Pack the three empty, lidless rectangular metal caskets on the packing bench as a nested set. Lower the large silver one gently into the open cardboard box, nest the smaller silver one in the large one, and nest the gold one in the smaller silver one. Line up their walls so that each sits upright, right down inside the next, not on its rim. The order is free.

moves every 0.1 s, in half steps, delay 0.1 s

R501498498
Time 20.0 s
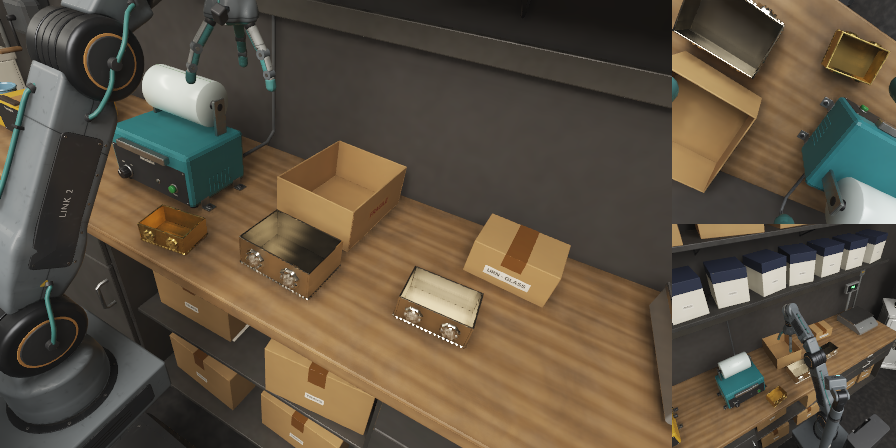C538 R455560438500600500413500550142t500418647i571541647m429541647e420540382

Rt500498499i502501499m498501499
Rt500490495i509505495m491505495
Rt500481488i517510489m483510489
Rt500477483i521512484m479512484
Rt500483485i517510486m483510486
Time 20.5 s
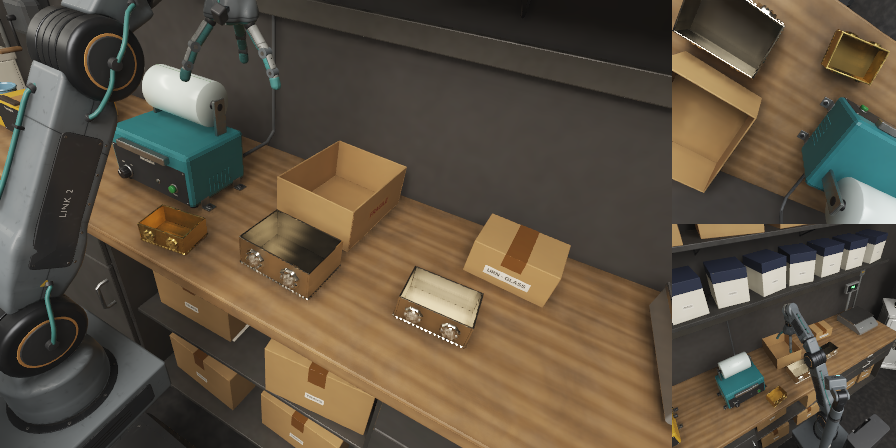C538 R455560438500600500413500550142t500404638i582548640m418548640e421540382

hold
Rt500497497
hold
Rt500502502i499499501m501499501
R503508497500506500500t500512510i488493508m512493508
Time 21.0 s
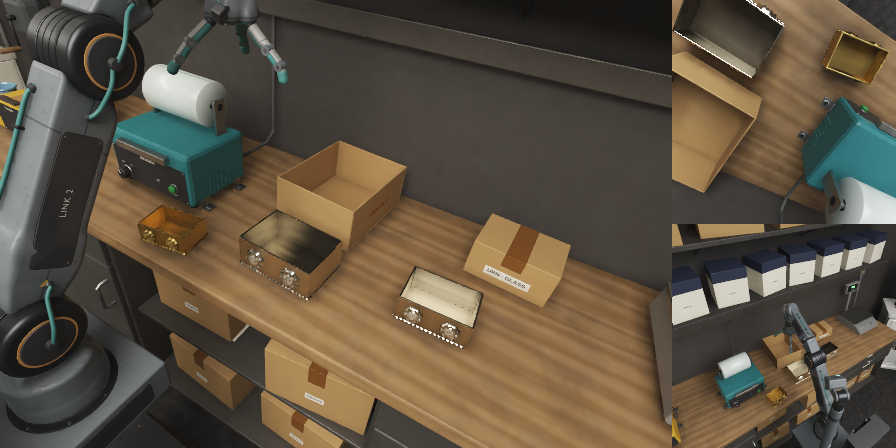C538 R455560438500600500413500550142t500391627i596555629m404555629e421540382

R510522495500514500500
R522546490500528500500t500513510i490494507m510494507
R533570487499542497500t500512508i491495507m509495507
R543594484499558497500t500511508i491495508m510495508
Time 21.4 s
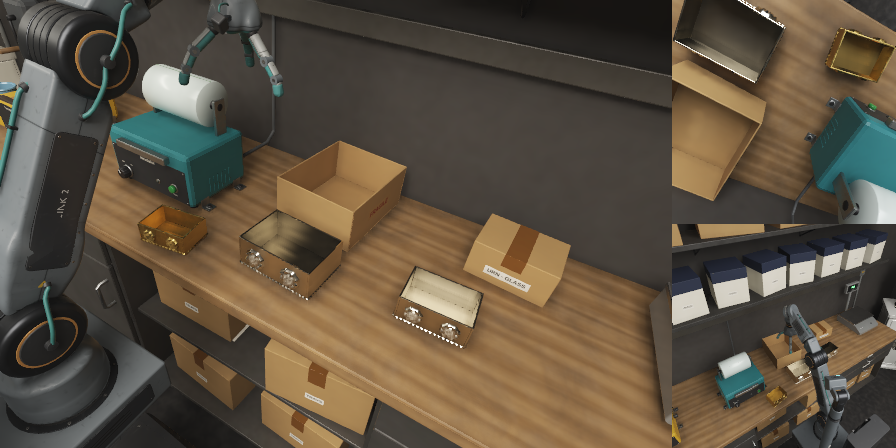C538 R457564437500600500418500558142t500406639i584548637m416548637e420539380

R550612482499568496500t500510506i490495507m510495507
R555624479499576496500t500509504i489494506m510494506
R558628476500578494500t500508502i488493504m510494504
R560628477502580494500t500506501m509494502
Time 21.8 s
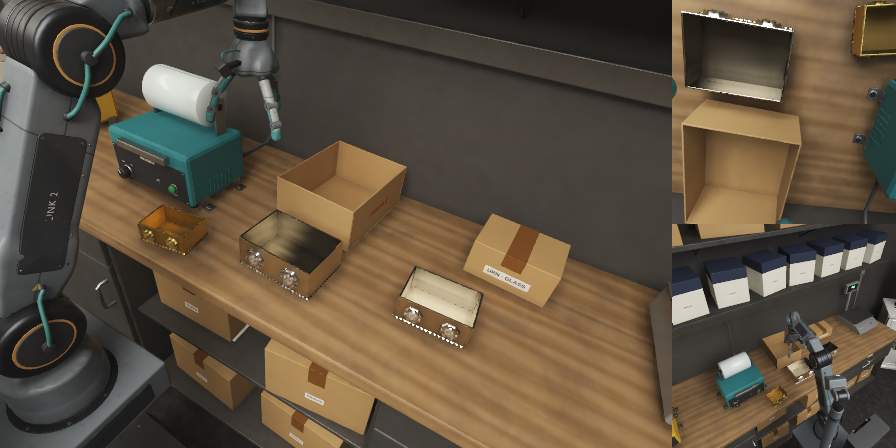C538 R466583434501600498445502584142t500419647i571542646m428542646e419536374

R560628477502578494500t500504500i489493501m511493501
R559628479502578494500t500504500i490494500m510494500
R557630478500578494500t500509499i492495499m508496499
R555630477500578492500t500509499i497499499m503499499
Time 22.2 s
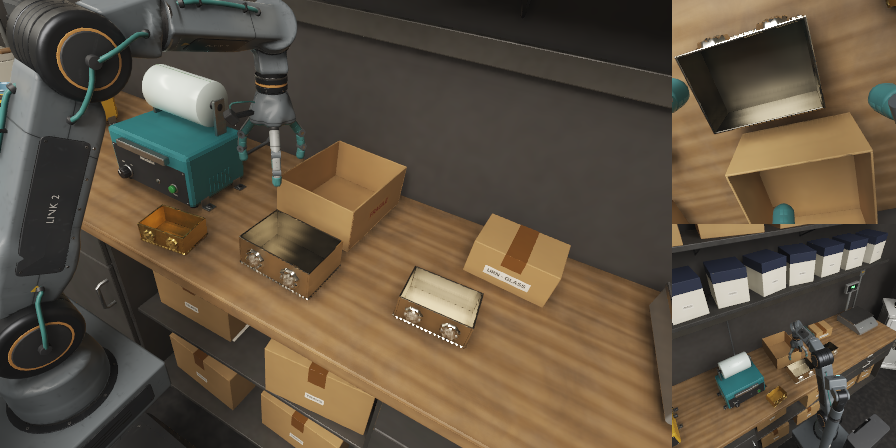C538 R475604431503600497486503599123t500426647i558533647m442533647e421536372

R553630479500578492500t500508500i499499500m502499500
R550626480502576492500t500505502i488493501m512493501
R543620484502572494500t500501500i499500500m501499500
R531602487504560495500t500503500i495497500m505497500
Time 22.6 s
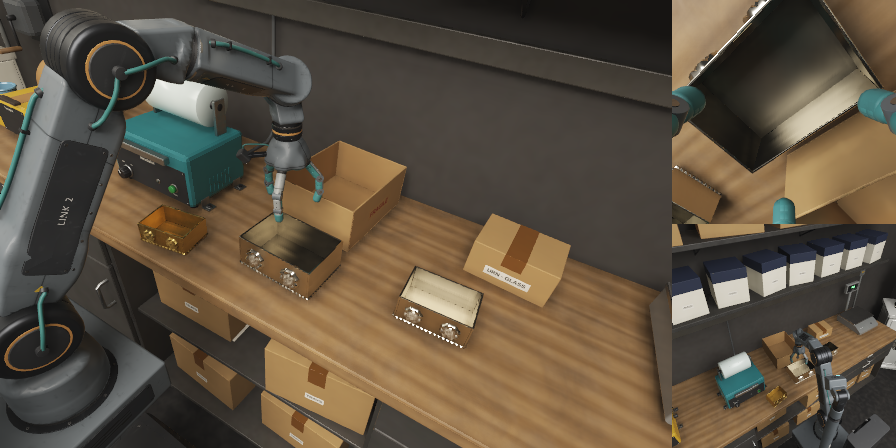C538 R484625427505600496529503596105t500436648i551529647m449529647e427540375

R519578491502546494500t500500499i505503499m495503499
R510550495501530496500
hold
Ri502501500m498501500
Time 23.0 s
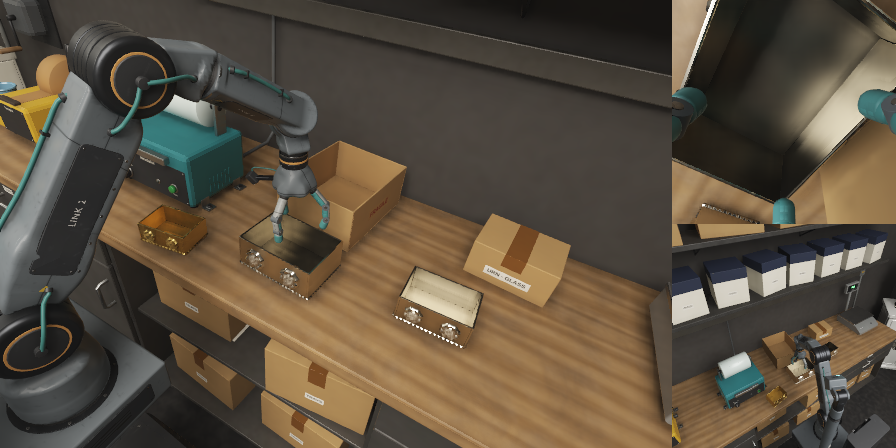C538 R487638426506600495553501585110t500436647i554531646m446531646e432543378

hold
hold
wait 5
R503508503501500498500
R506522506499500497500
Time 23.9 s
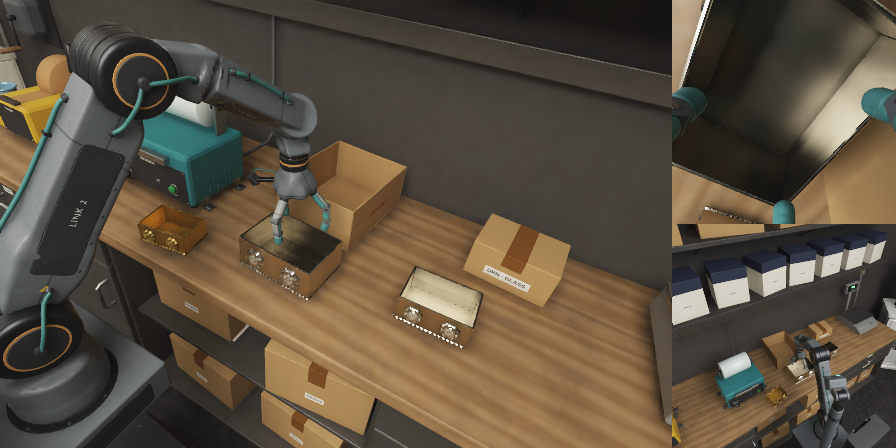C538 R488639426507600495554501584112t500436647i555532647m445532646e433543379

R506534506499502497500
R503542503499502497500
R500548500
R498556499
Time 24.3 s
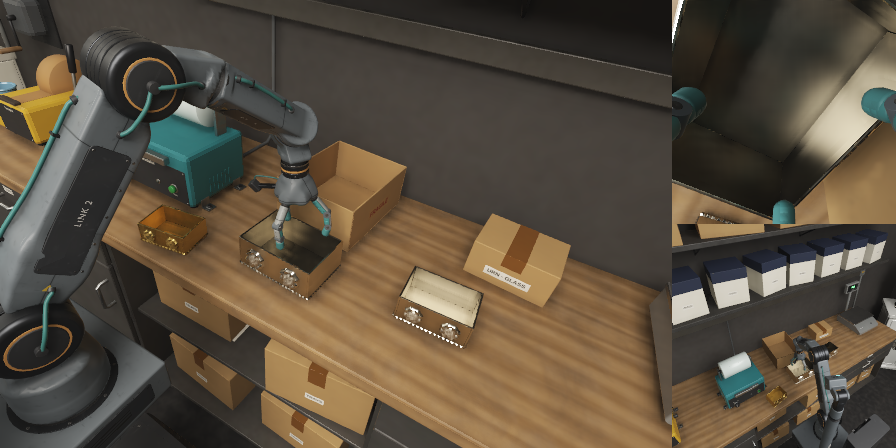C538 R489644427508600494554501584112t500436647i555532647m445532646e434545381

R500558500
R500556500t500495500i505503500m496503500
R500540500500500500500t500491500i508505500m492505500
R501522498497500501500t500496500i504502500m496502500
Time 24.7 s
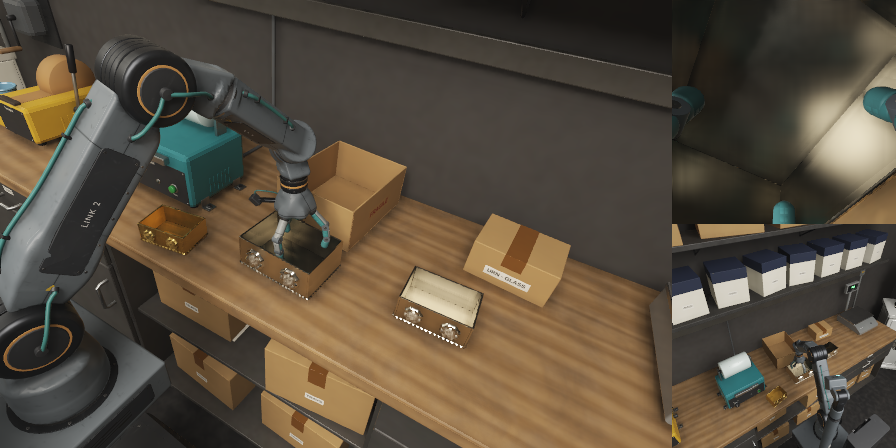C538 R489654427508599494554501584118t500433647i558533647m443533647e437548383

R501508498t500488500i512507500m488507500
R500504500497500501500t500495500i506504500m495503500
R500502500497500501500t500488498i514509496m487508497
R500502500497500501500t500496499i507505498m494505498
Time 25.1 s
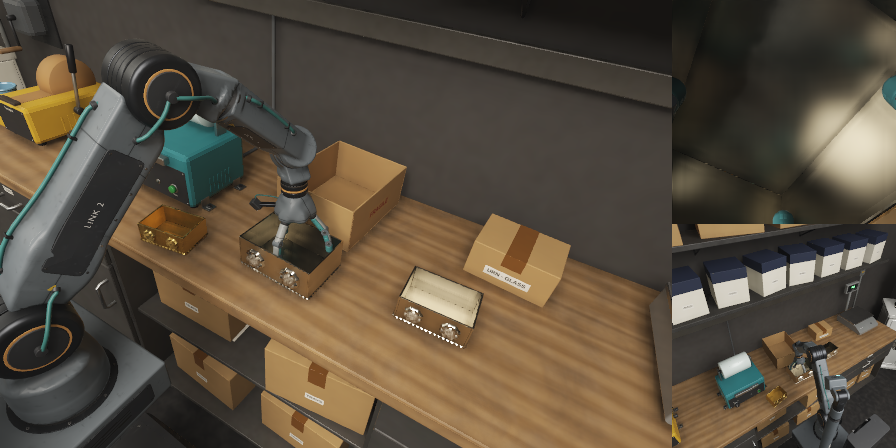C538 R489656427508599493554502584139t500423647i568538647m433538647e438549385

R500502500497500501500t500484492i517511490m483511490
R500504500497500501500t500477488i518513487m482513487
Rt500475486i517514485m482514485
Rt500474484i515515485m484515485
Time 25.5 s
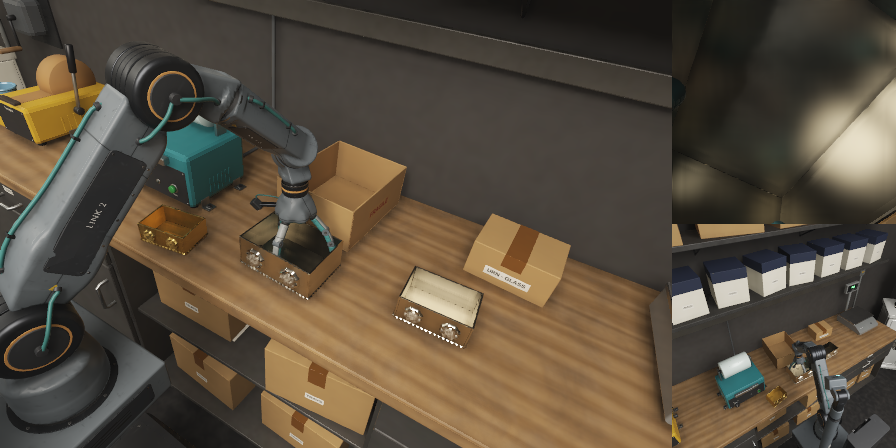C538 R489656427507599491554504584142t500423646i580539643m421539643e439550386

Rt500473484i513517485m487518485
Rt500470483i512519485m487520485
Rt500466481i512522485m487523485
Rt500464480i513524484m487524484
R499492497t500462478i514525483m487525483
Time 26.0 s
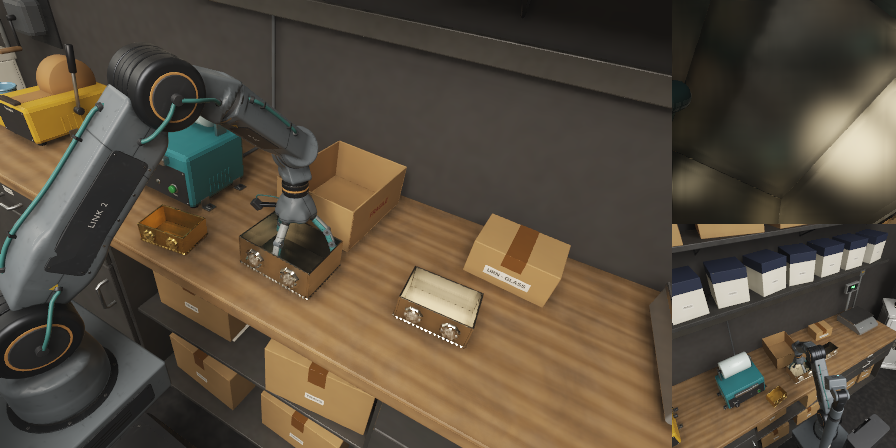C538 R489657427506599490554505584142t500427646i582537641m418537641e439550386

R501482498t500460476i514526482m487526482e499484497
R501464498t500458475i514527481m486528481e499466497
R500442500t500457473i515528480m485529480e499448497
R498426499t500455471i515530479m485530479e495438494
R498424499t500454469i515530478m485531478e495438496
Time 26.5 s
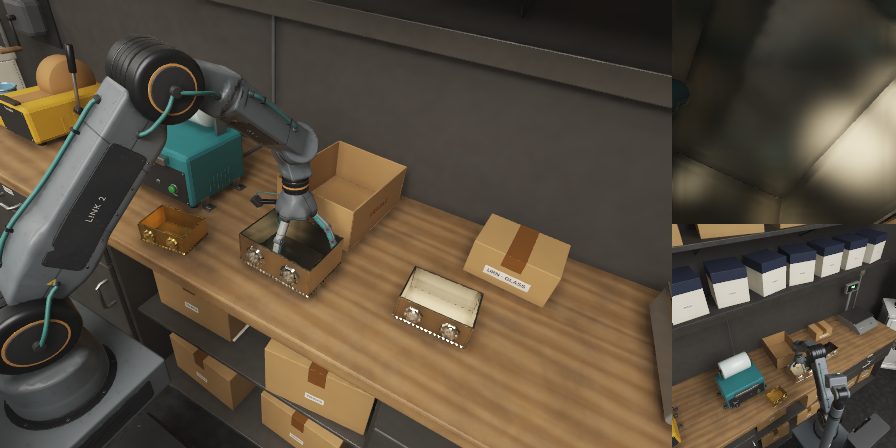C538 R489653427507599491554504584142t500425646i582537641m418537641e439547386

R498430499i515531477m485531477e497442497
R499438497i515532477m485532476e500446500
R499440497i514532476m486532475e500446500
R499440497i513532474m486533473e500446500
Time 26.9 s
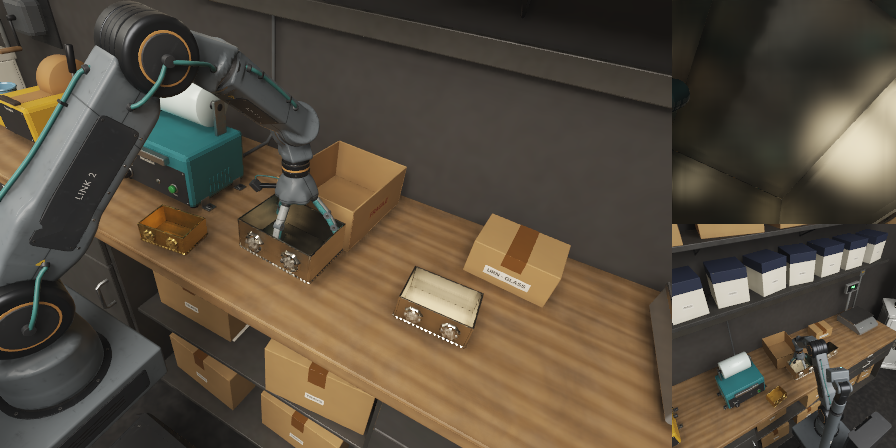C538 R489643427507599491554504584142t500425647i585539642m416539642e438537385

R499438497t500453468i512533473m486533472e500446500
R498444499i511533472m488533472e502448501
R498454499i508532474m491533474e505454504
Ri505532476m494533476
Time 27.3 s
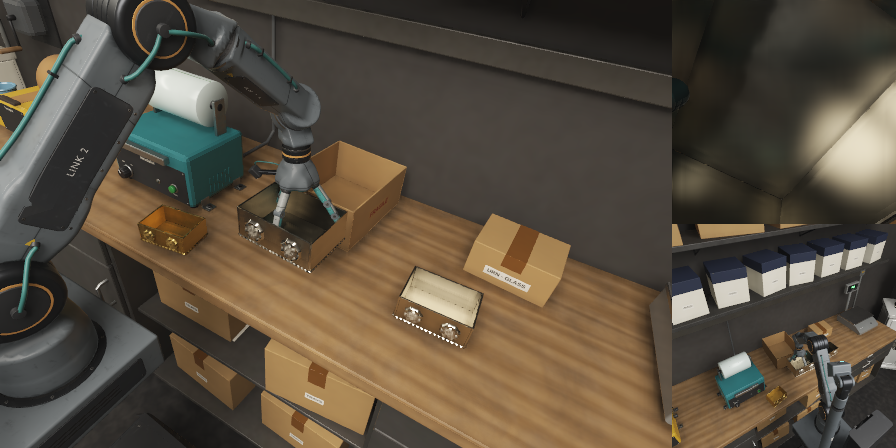C538 R489634427507599491554504584142t500424647i585540642m416539642e438528385

Ri502532478m498532477
Ri498531479m501532478
Ri498532479m501533478
Rt500456468i498534477m501534477
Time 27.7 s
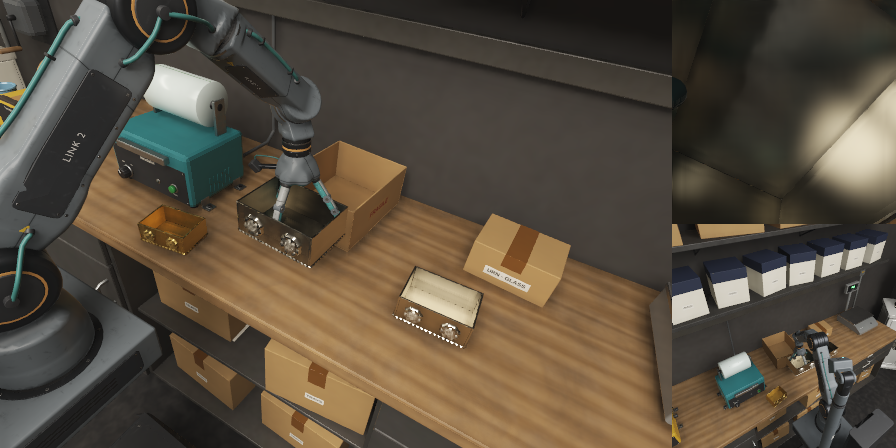C538 R489632427507599491554504584142t500423647i585539642m416538643e439525386

Ri499535477m501535476
Ri499535476m501535476
Ri499535476m501535476
R499492497i499535476m501535476
Ri499535476m501535476
Ri499535476m501535476
R500482500499494502500i499535476m501535476
R499470502499486502500i499535477m501535476
R501452509502474501500t500454468i499535477m501535476
R503440518502462501500i499535477m501535476
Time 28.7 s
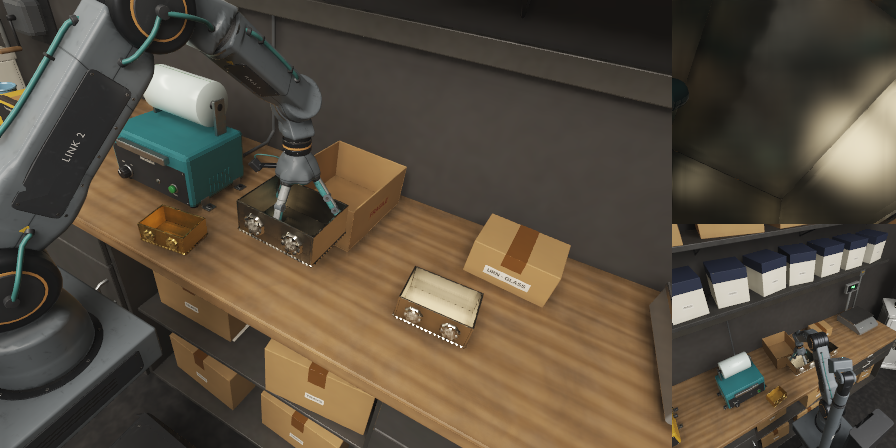C538 R489630427507599492552504585142t500424647i585539642m416538643e438524385

R507436532502456501500i499535477m501535476
R511442545502452501500i499535476m501535476
R514450557502452501500i499535477m501535476
R516460562502450501500i499535477m501535476
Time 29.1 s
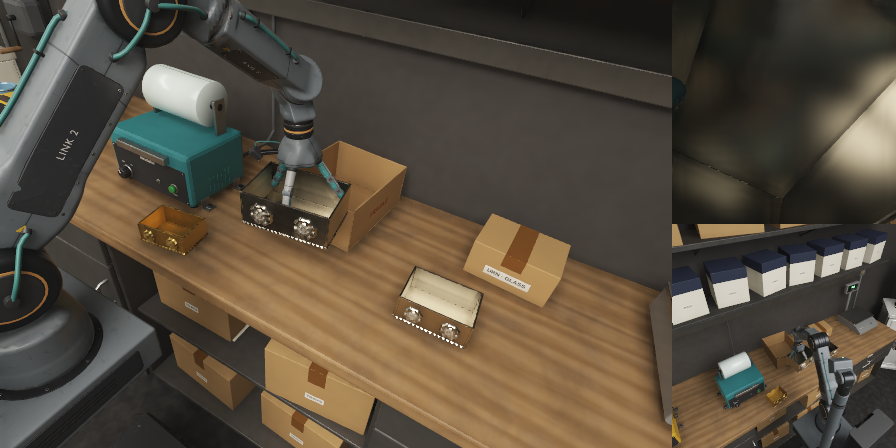C538 R490622432508600495531502595142t500423647i585539642m416538643e436523385

R517468566502450501500t500456468i499535477m501535476
R518476569503450499500i499535476m501535476
R518480571503452497500i499535476m501535476
R518484571503452497500i499535476m501535476
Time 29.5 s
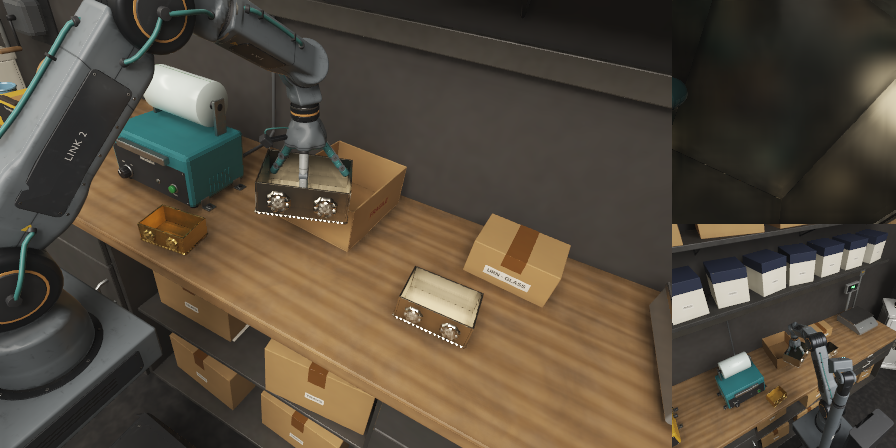C538 R493617443509600499503501600142t500424647i585539642m416538643e438526389

R518486569501452496500i499535476m501535476
R518488571501452496500i499535476m501535476
R518492571501452496500i499535476m501535476
R518492571501452496500i499535476m501535476
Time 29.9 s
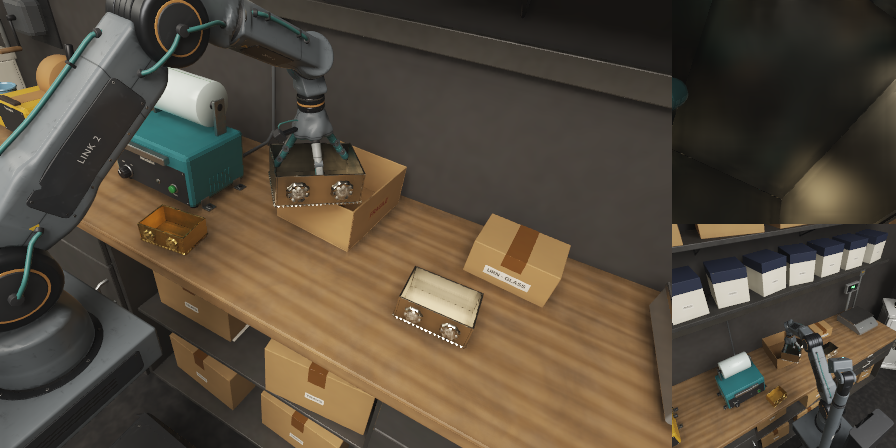C538 R496616455511599503476500597142t500424647i585539642m416538643e440532395

R518492569502452494500i499535476m501535476
R518492569502452494500i499535476m501535476
R518492571500452492500i499535476m501535476
R518492571500452492500i499535476m501535476
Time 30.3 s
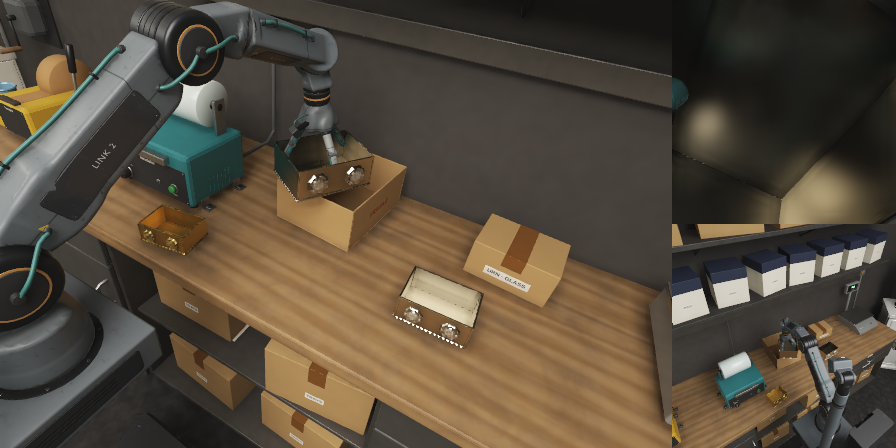C538 R499616467512599507450500587142t500424647i585539642m416538643e443540402

R518494571500452492500i499535476m501535476
R518494569500452492500i499535476m501535476
R514496561500458492500i499535476m501535476
R514496550500464492500i499535477m500535476
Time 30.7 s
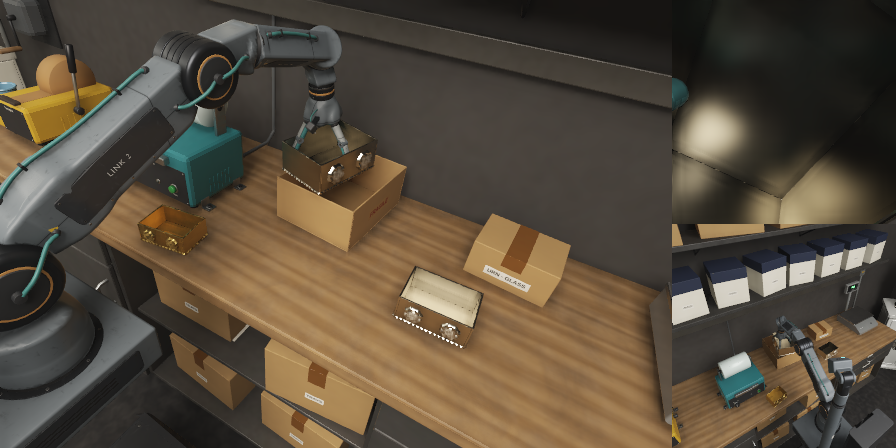C538 R502616479513599510428502569142t500424647i585539642m416538643e446552409

R508496534500476494500i499535477m501535476
Ri499535477m501535476
R501492504501496498500t500454468i499535477m501535476
Ri499535477m501535476
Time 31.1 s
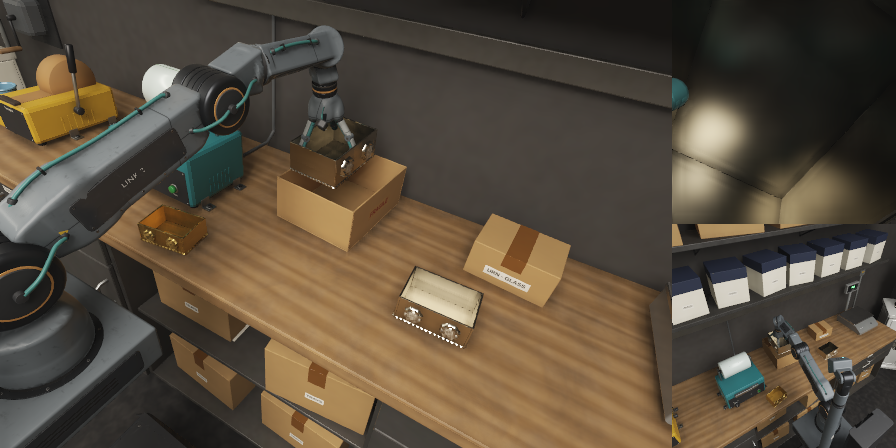C538 R504617486514598513417505556142t500424647i585539642m416538643e449565415

Ri499535476m501535476
Ri499535476m501535476
Ri499535477m501535476
R497492495t500456468i499535477m500535476
Ri499535477m501535476
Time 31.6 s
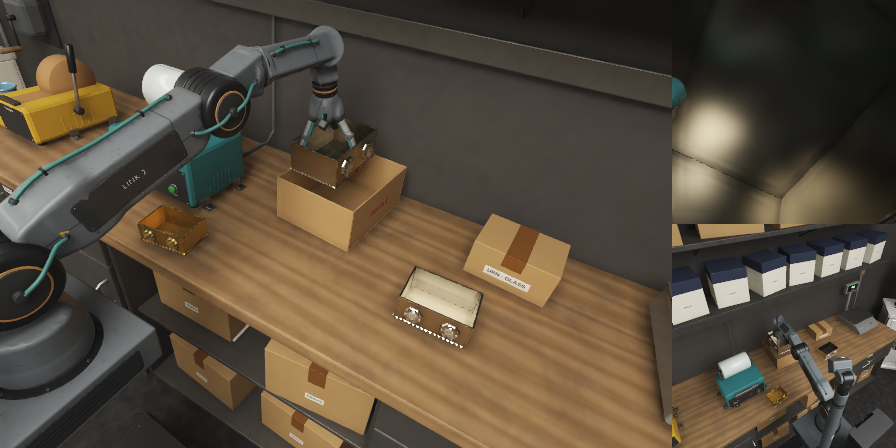C538 R504617486514598513417505556142t500423647i585539642m416538643e449566415

Ri499535476m501535476
Rt500456468i499535476m501535476
Rt500457468i499535476m501535476
Ri499535476m500535476
R497498497i499535476m500535476
R499512496498500499500i499535476m501535476
